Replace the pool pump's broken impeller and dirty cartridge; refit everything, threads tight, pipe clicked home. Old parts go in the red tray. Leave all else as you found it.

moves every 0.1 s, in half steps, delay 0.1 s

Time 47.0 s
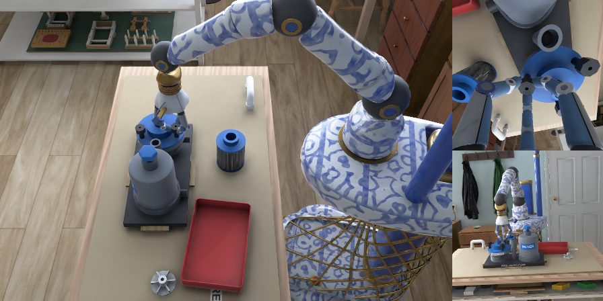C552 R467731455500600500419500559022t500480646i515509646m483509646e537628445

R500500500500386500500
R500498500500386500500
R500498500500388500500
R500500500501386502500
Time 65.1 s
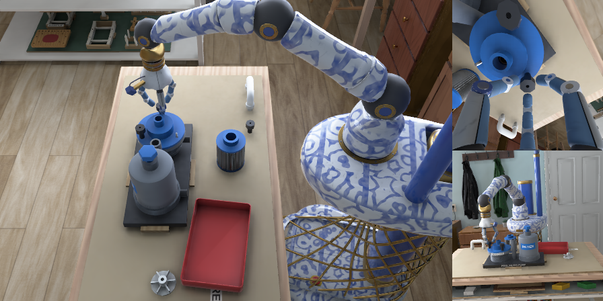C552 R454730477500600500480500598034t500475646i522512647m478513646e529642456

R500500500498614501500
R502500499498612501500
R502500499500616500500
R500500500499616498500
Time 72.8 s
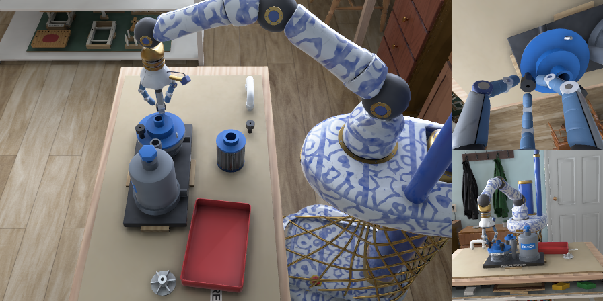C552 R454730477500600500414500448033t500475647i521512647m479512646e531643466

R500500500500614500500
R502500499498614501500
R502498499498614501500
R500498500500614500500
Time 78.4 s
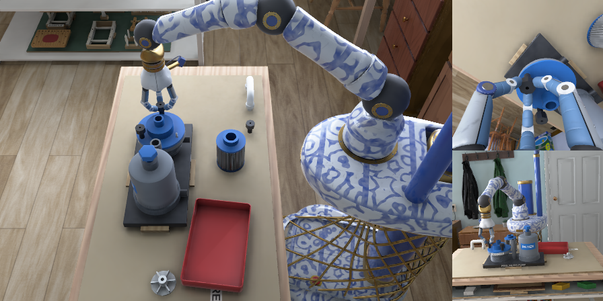C552 R454731477500600500531500405022t500481646i516509646m483510645e531643464

R498498501501386502500
R500498500500386500500
R500498500500404500500
R500502500500430500500
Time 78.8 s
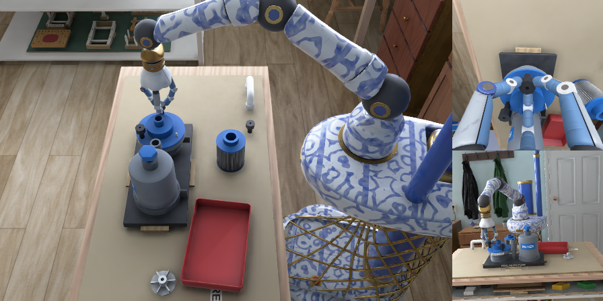C552 R454731477500600500595500468022t500481646i516509646m484510645e532645470

R501504497499446498500e508528544
R501502497500464500500m516489491e511536560
R499500503501484502500
R500500500
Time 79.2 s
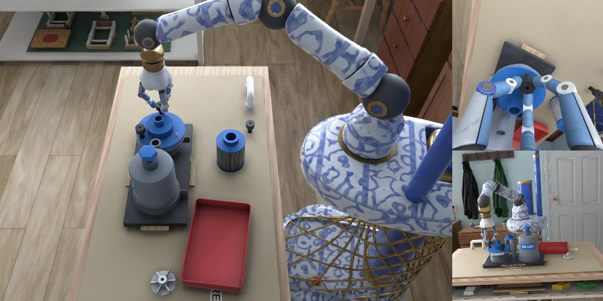C552 R454731477500600500600500496022t500481646i516509646m484510645e533650478

hold
hold
Rt500508497i491493495m508494496
R499500498500502500500t500501500i499500500m501500500
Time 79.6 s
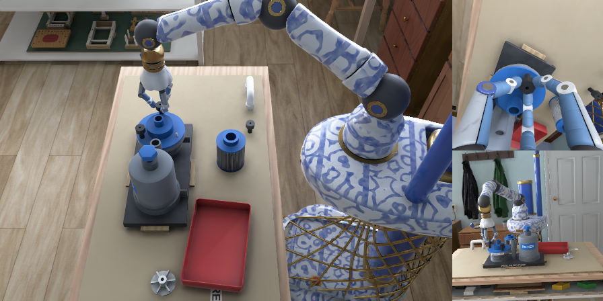C552 R454731477500600500600500496022t500480646i516509646m484510645e534650478

Rt500499500i501500500m499500500
R500500500t500499500i501501500m499501500
R500498500t500498499i501501499m498501499
R500494500500506500500t500498500i502501500m498501500
R500494500500528500500t500498500m498501500
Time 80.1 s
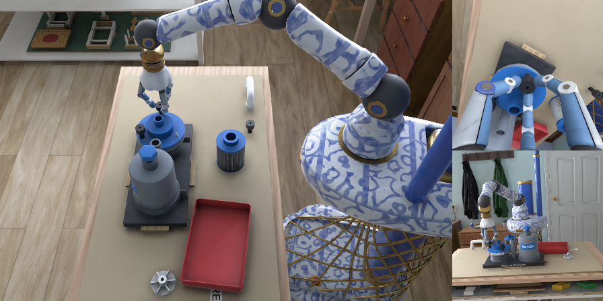C552 R454731477500600500600500495027t500478647i518510646m482511646e534649478

R500498500498554501500i503501500
R500500500498578501500t500499500i502501500
R501500502500596500500t500499500m499500501
R500498500500604500500t500499500i501501500m499500501
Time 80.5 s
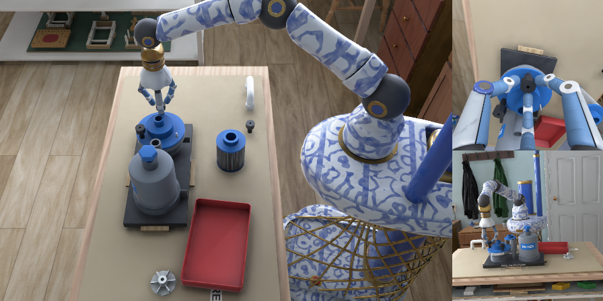C552 R454730477500600500591500459031t500476647i521511646m480512646e533648476

R500498500500604500500
R501500502500604500500m499500500
R500500500498602501500e497496490
R500498500498602501500
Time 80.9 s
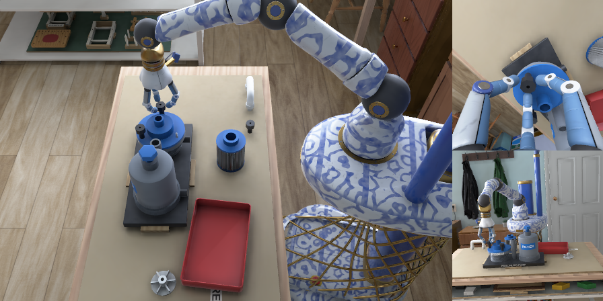C552 R454730477500600500534501406033t500476647i521512646m479512647e533646472

R500498500500604500500
R501500497499604498500
R502500499497602499500
R501498502498602501500
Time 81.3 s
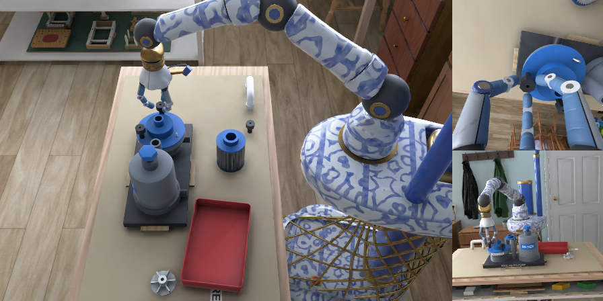C552 R454730477500600500449500414033t500476647i522512646m478512646e532644468

R500498500500604500500
R500500500500604500500
R500500500500602500500
R500500500500604500500
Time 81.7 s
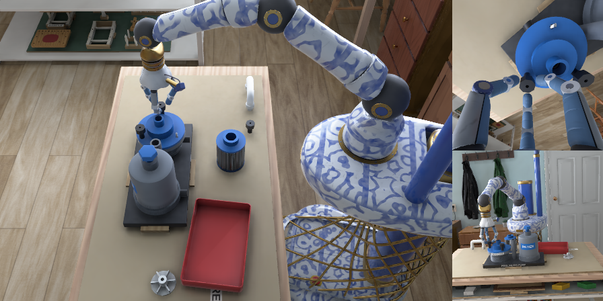C552 R454730477500600500406500466033t500476647i522512646m478512646e531643465

R500498500500600500500
R500498500498588501500
R501500502498570501500
R502500499500540500500
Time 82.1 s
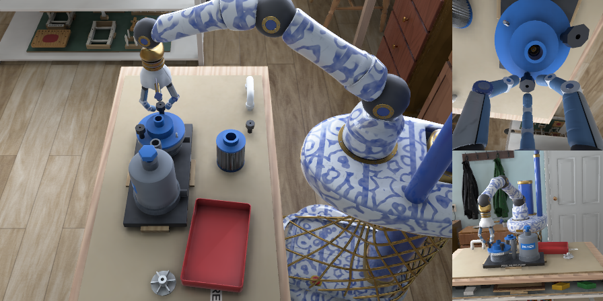C552 R454730477500600500408500539033t500476647i522512646m478512646e530642461

R500500500500512500500
R500498500
hold
hold
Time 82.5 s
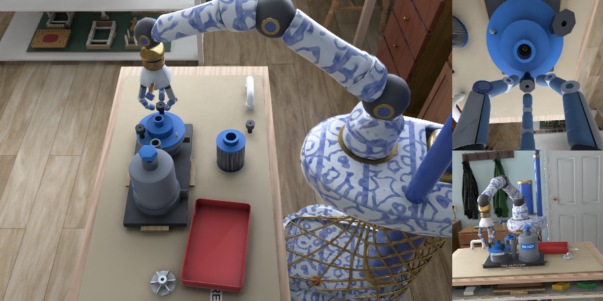C552 R454730477500600500416500555033t500476647i522512646m478512646e530642460

hold
R500504500t500505500i496498500m504498500
R500508500500498500500
Rt500505500m504498500
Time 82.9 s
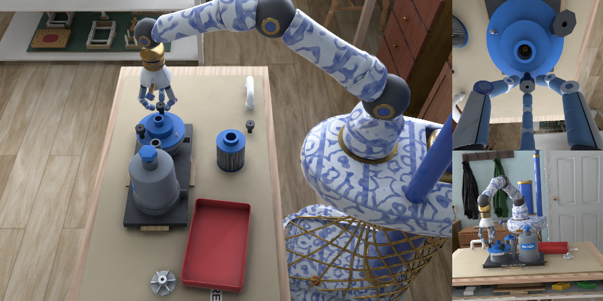C552 R454731477500600500416500554030t500478647i520511646m480512646e530642460

R500500500500494500500t500505500i496498500m504498500
R500498500500472500500t500500499i496498500m500501500
R498500501500446500500t500504498i496498498m505497498
R498500501500422500500t500510496i489493494m512492494
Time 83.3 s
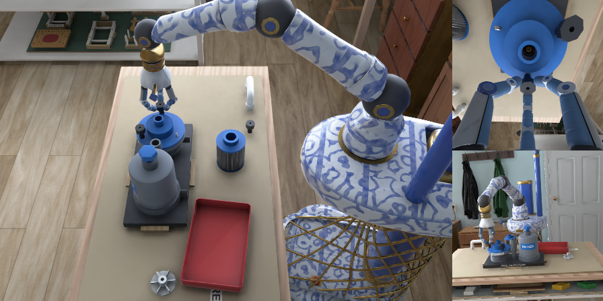C552 R454731477500600500408500540025t500480647i517510647m481511647e530643460

R500500500502406499500t500516493i482490489m520488489
R502500499502398499500t500516493i481489489m521488488
R500500500500396500500
R500500500500398500500i482490490m520488488
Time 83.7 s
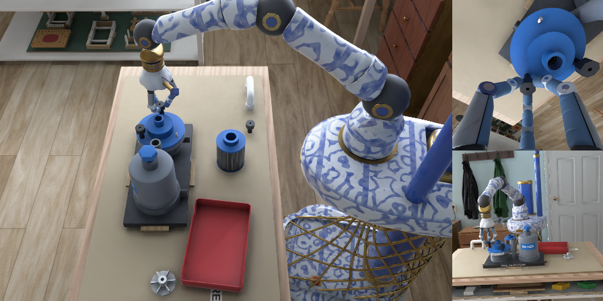C552 R454731477500600500405500470021t500482646i516509646m483510646e530643464

R500500500500398500500e506506525
R500500500500398500500i482491490
R500498500501396502500
R499500498501396502500
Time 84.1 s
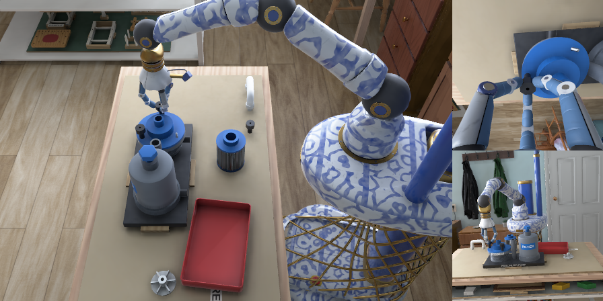C552 R454731477500600500454500411021t500482646i516509645m483510646e531645469

R499500498500398500500
R498500501500398500500
R500500500500398500500
R499498498500396500500
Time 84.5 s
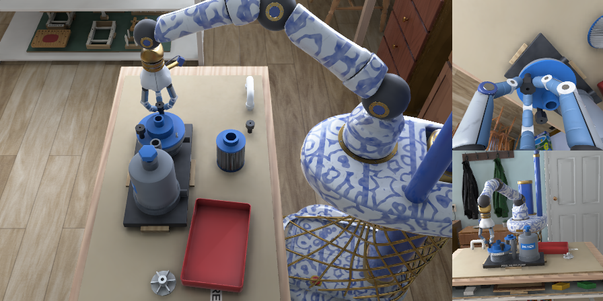C552 R454731477500600500531500405021t500482646i516509645m483510646e532646472

R500500500500398500500
R500500500501398502500
R500500500501398502500
R499500498500412500500
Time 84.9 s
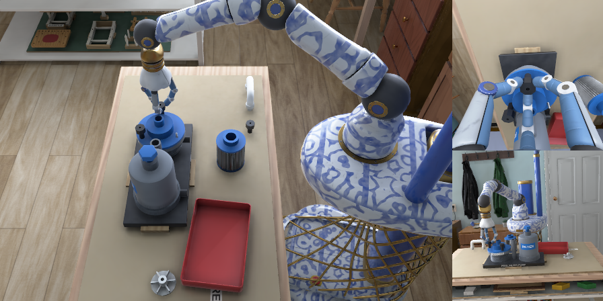C552 R454731477500600500593500464021t500482646i516509645m483510646e533649476

R500500500500430500500
R500496500500462500500
R499492498500488500500
hold
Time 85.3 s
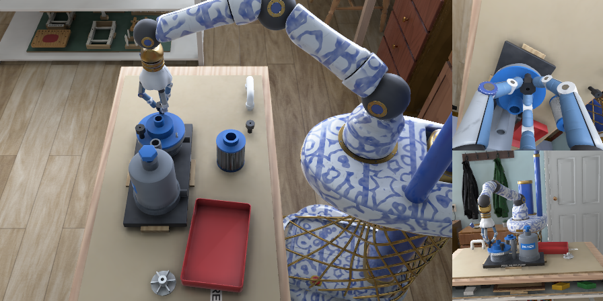C552 R454730477500600500600500496021t500482646i516509645m483510646e533650477

R500498500
hold
hold
R500478500e506496504
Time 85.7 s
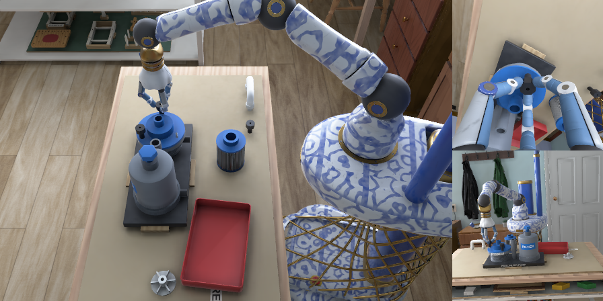C552 R454730477500600500600500496021t500482646i516509645m483510646e533650477

R501458502500504500500t500514493i483492491m519487488e508492504
R506452511500522500500
R509462522500542500500
R514484537500568500500
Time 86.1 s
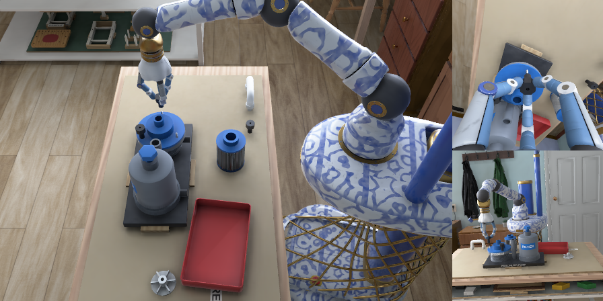C552 R454722479500600500599500484021t500482646i516509645m482510646e535647478

R518506549500588500500
R519520553500598500500
R519524551500598500500
R519528551500598500500
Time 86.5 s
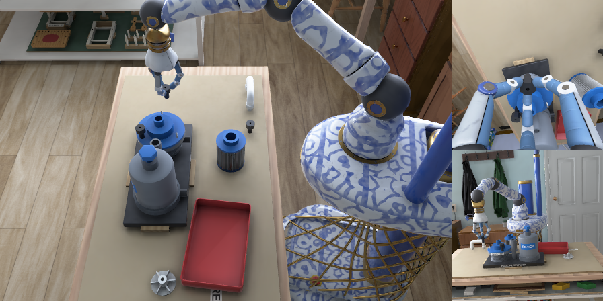C552 R458724489500600500567500426021t500482646i516509645m482510646e537645480

R519530551500598500500
R518530549500600500500
R518528549500600500500
R518530549500600500500
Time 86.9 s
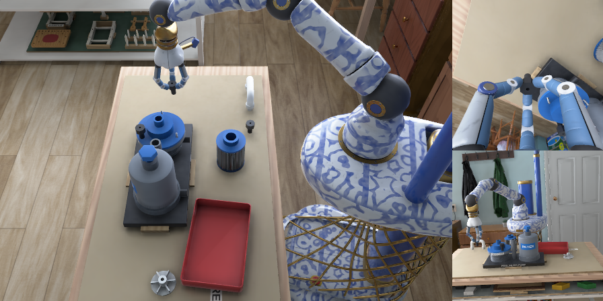C552 R462731500500600500498500400021t500482646i516509645m482510646e538646482

R516530549500598500500
R518528549500598500500
R519528551501600502500
R518530549501600502500
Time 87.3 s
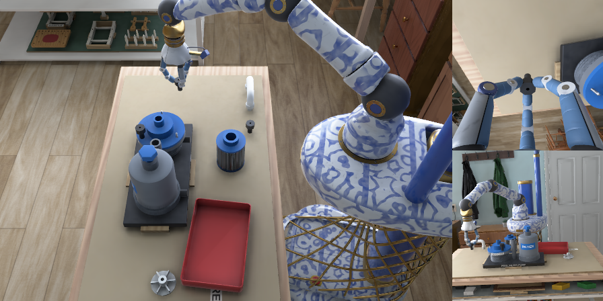C552 R466738513500600500423500436021t500482646i516509645m482510646e538649484

R518530549500600500500
R518528549500598500500e497524516
R518530549500598500500
R518530549500598500500
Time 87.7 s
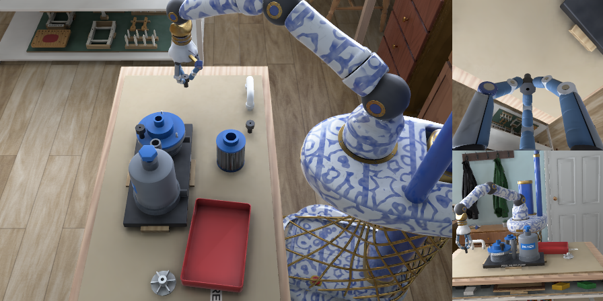C552 R470745524500600500400500508021t500482646i516509645m482510646e537654487

R517532545500590500500
R513540534501568502500
R507544521501542502500
R503538510500520500500
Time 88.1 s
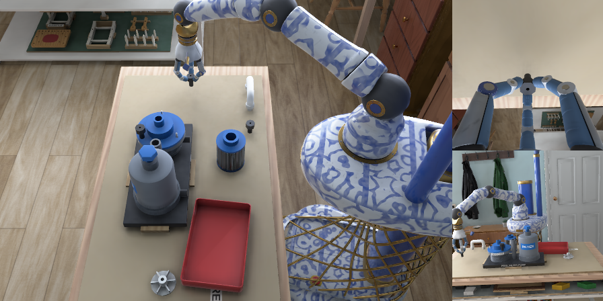C552 R473752531500600500416500554021t500482646i516509645m482510646e537659489

R501526504t499513493i484492491m519489488
R500512500
hold
hold
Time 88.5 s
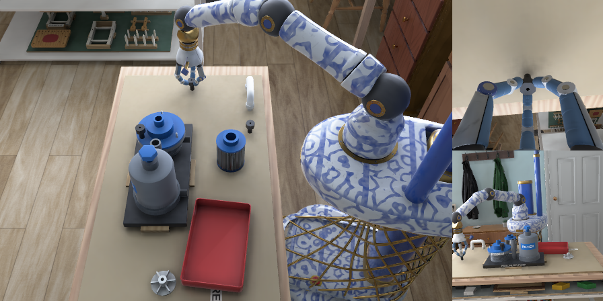C552 R473757532500600500419500559021t500482646i516509645m483510646e536663489

R500500500
hold
R500502500
R500504500
R500500500
hold
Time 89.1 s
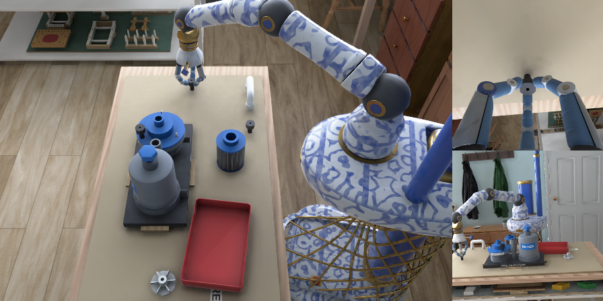C552 R473757532500600500419500559021t500482646i516509645m483510646e536663489

hold
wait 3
R500500500500502500500t499510495i488494494m515491492
Rt500503499i496498499m505497498
Rt500499500i501500500m499500500
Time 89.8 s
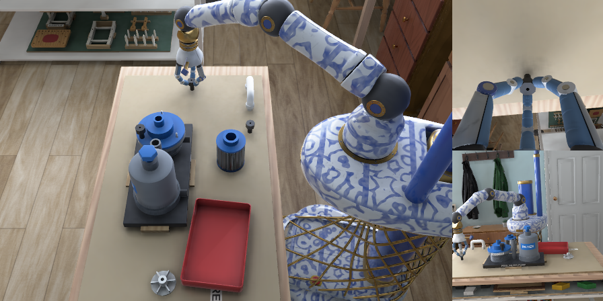C552 R473757532500600500420500559022t500482646i516509645m482510646e536663489

Rt500499500i501501500m499501500
R500500500t500498500i501501500m499501500
Rt500498500i502501500m498501500
R500496500t500495500i504503500m496502500
R500492500t500495500i505503500m496503500
R500478500t500496500m497502500
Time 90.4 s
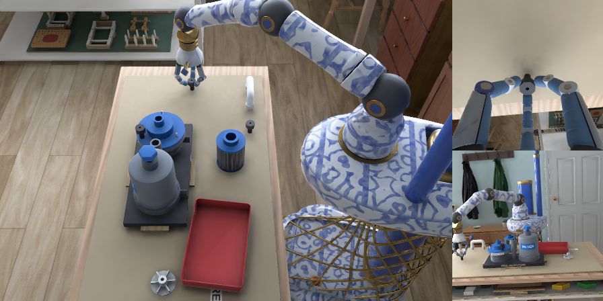C552 R473757532500600500420500559029t500478646i519511646m479512646e536663489

R499462498500502500500t500497500
R495448485500514500500
R488442468500532500500i501500501
R478448446500554500500
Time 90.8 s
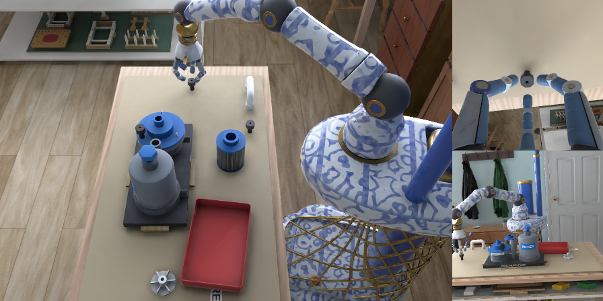C552 R473749531500600500422500563038t500473646i523513646m476514646e536658488

R470456428498574501500
R464458417498586501500
R463458411497594499500
R463458411497594499500
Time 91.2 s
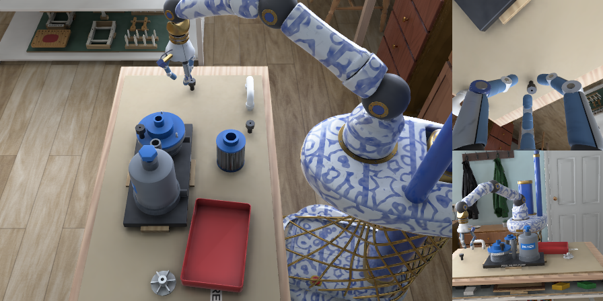C552 R466739516499600500465500594038t500473646i524513647m476514646e534649477

R463456411500594500500
R463456413500594500500
R463456411498594501500
R463460411498594501500
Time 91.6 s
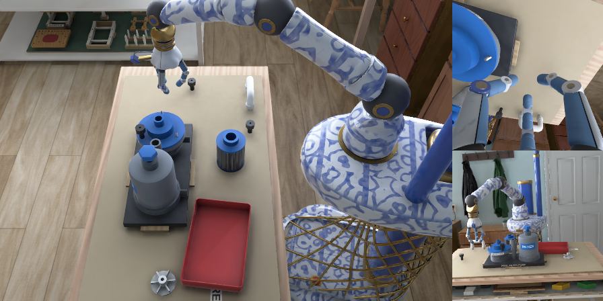C552 R458729496500600501536500593038t500473646i524513647m476514646e530644463

R462466409497594499500
R461476407497594499500
R462488409500590500500
R463496413500586500500
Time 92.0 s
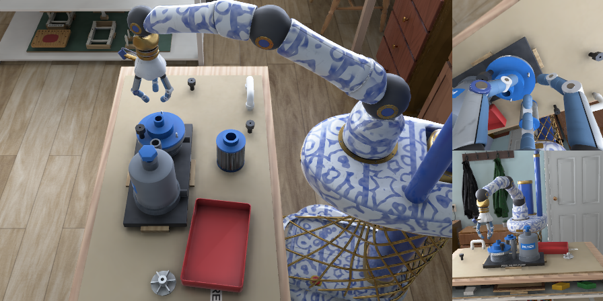C552 R449722474500600500592500540038t500473646i524513647m476514646e525646447

R465502419498582501500
R474504441498560501500
R486504463499538498500e486534463
R490502476499526498500e484542452
